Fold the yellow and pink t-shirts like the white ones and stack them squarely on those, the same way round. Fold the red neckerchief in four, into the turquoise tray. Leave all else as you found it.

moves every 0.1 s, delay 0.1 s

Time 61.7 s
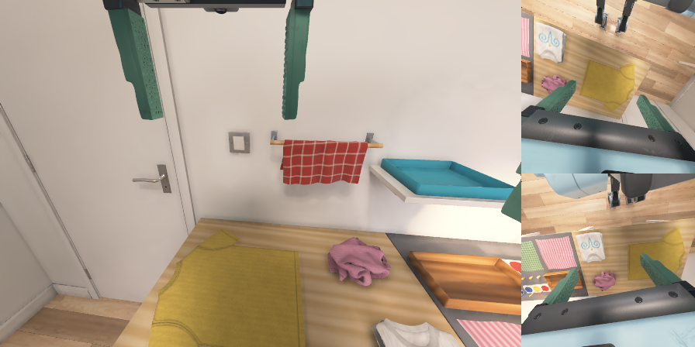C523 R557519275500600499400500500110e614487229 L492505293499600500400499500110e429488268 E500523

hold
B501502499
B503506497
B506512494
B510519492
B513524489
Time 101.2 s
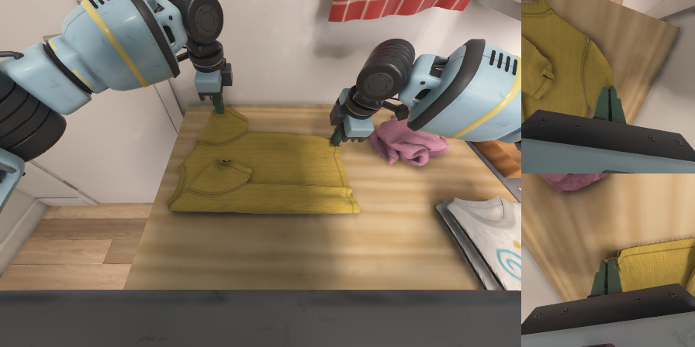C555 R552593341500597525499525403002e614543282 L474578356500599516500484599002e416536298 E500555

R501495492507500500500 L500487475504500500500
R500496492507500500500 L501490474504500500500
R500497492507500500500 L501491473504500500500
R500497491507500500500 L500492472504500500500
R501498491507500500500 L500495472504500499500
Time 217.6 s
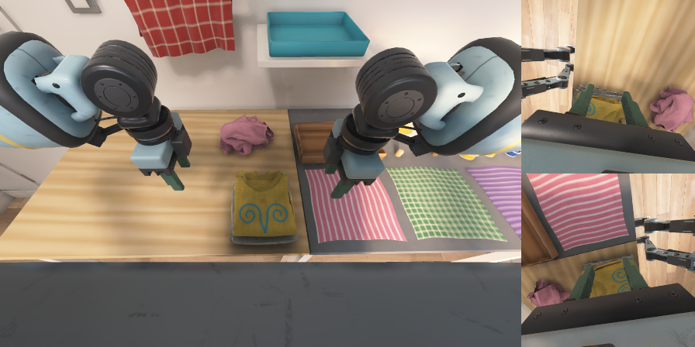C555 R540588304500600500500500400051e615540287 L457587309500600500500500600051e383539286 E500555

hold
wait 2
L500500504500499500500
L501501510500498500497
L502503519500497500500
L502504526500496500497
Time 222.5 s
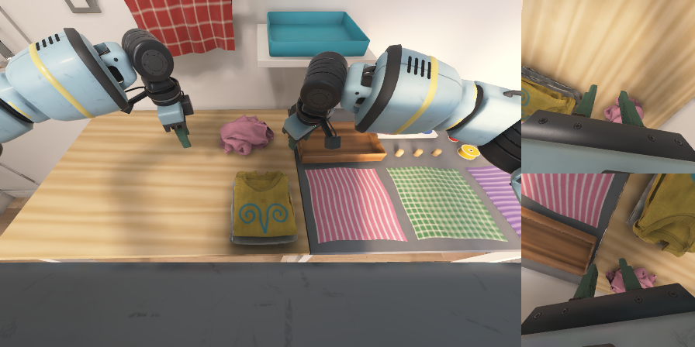C555 R528599347500596530417517446039e596547298 L448593344500600502472498596044e389542291 E500555

R492513525505515506500 L486491486503503500500e482493486
R493514525505515506497 L486491486503503500503
R493515525505515506500 L486491485504503500500
R492515526505515506500 L486492485504503500500
R493515526505515507500 L485491486505503500500
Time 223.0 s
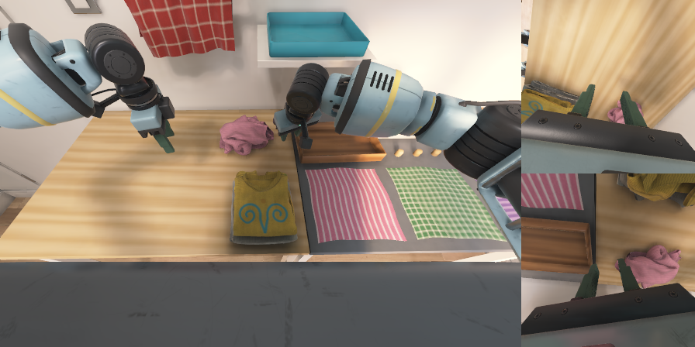C555 R524607361500592538404511473035e588553301 L440589336500600508477492597047e379540282 E500555

R493517525505514507500 L486491486505503500503
R494516523505512506500 L488493487504502501500
R494514520504511505500e486507502 L489494489503502501500
R496509514503508504500 L492496492502502500500
R497506508502505502500 L495497495502501500500
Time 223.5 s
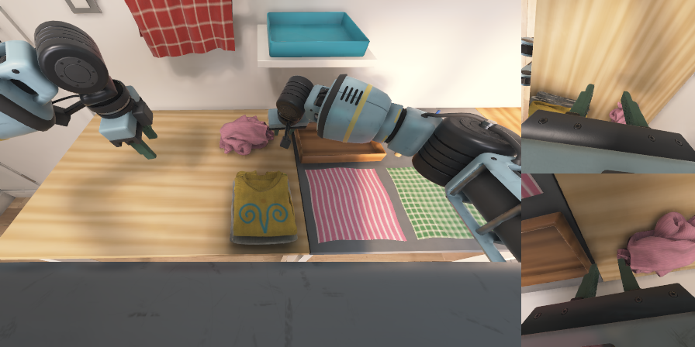C555 R520614374500589546400502497035e580558302 L433585329500599516482484597050e371539274 E500555

R499502504
R500501501
hold
hold
R500501501500500501500
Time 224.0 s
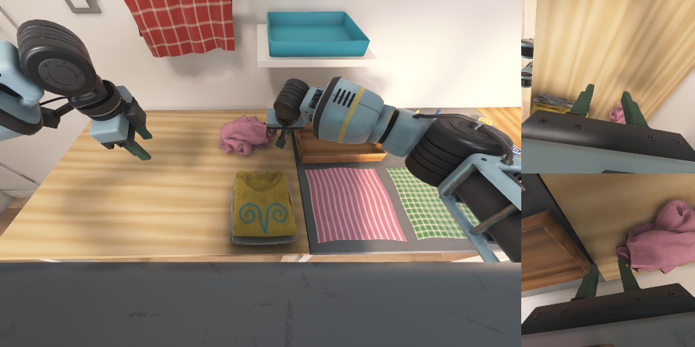C555 R520615375501588547400501500035e579559302 L432584329500598518482483597050e371539273 E500555

R499503503500500501497
R499506506
R499508508
R499510510
R498511511
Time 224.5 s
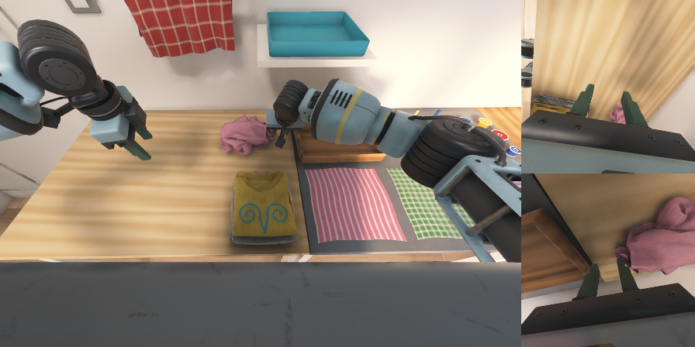C555 R520618378500588547400500500032e576560302 L432584329500598518482483597050e371539273 E500555

R497512511
R497512511500500500497
R497512510
R497512511
R497513511
